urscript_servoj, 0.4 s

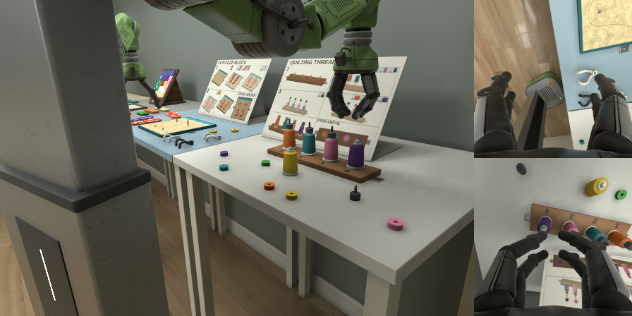R joints 12 -33 86 56 56 -143 -40, 434 -271 150, -2 1 -100, 10 99 1, 16, tips 19 -16 146, 18 16 147, -18 17 147, -18 -16 147. L joints 41 -30 82 56 127 139 -125, 361 442 136, 0 0 -100, 86 -52 0, 126, tips 18 74 147, 18 -74 147, -18 -74 147, -18 74 147. Torso joints 821. Base. Camera -327 -481 297, 77 56 -32, 58 -82 -5
servoj([0.2102, -0.5692, 1.5009, 0.9768, 0.9849, -2.4951, -0.6989]) # right
rq_move(223) # right
set_thumb([0.019, -0.016, 0.146]) # right
set_index([0.018, 0.016, 0.147]) # right
set_middle([-0.018, 0.017, 0.147]) # right
set_ring([-0.018, -0.016, 0.147]) # right
servoj([0.7170, -0.5283, 1.4330, 0.9840, 2.2170, 2.4188, -2.1841]) # left
rq_move(0) # left
set_thumb([0.018, 0.074, 0.147]) # left
set_index([0.018, -0.074, 0.147]) # left
set_middle([-0.018, -0.074, 0.147]) # left
set_ring([-0.018, 0.074, 0.147]) # left
set_torso([0.821])
set_base([0.000, 0.000, 0.0000])

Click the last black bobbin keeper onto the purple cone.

servoj([0.2682, -0.5266, 1.4532, 0.9815, 0.9741, -2.4952, -0.8217]) # right
set_thumb([0.019, -0.016, 0.147]) # right
set_middle([-0.018, 0.017, 0.146]) # right
servoj([0.7179, -0.5292, 1.4331, 0.9847, 2.2173, 2.4184, -2.1848]) # left
set_base([0.000, 0.000, 0.0005])
